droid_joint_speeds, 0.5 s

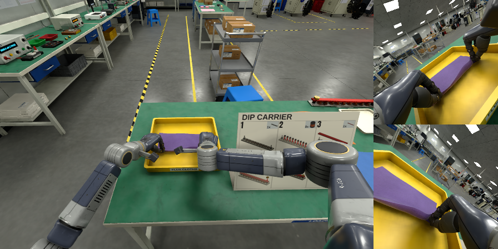R joints 24 72 -108 88 13 -71 98, 589 -77 29, 30 -6 -95, 94 -12 31, 0, tips 15 41 125, 23 44 124, 7 52 127, -10 43 56, -22 42 51. L joints 50 32 -70 91 37 -46 6, 574 113 30, 22 -28 -93, -91 28 -31, 0, tips 14 -42 125, 22 -45 124, 6 -51 127, -10 -43 56, -22 -42 51. Torso joints 527. Base. Head 0 43. Camera 117 0 614, 73 0 -68, 0 -100 0

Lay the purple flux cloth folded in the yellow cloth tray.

[0.00, 0.00, 0.00, 0.00, 0.00, 0.00, 0.00, 0.94, -0.019, -0.107, 0.044, 0.000, 0.000, 0.000, 0.002, 0.075, 0.027, 0.000, 0.000, 0.000, 0.000, 0.000, 0.000, 0.00, 0.00, 0.00, 0.00, 0.00, 0.00, 0.00, 1.00, 0.000, 0.000, 0.000, 0.000, 0.000, 0.000, 0.000, 0.000, 0.000, 0.000, 0.000, 0.000, 0.000, 0.000, 0.000, 0.000, 0.000, 0.000, 0.000, 0.00, 0.00]
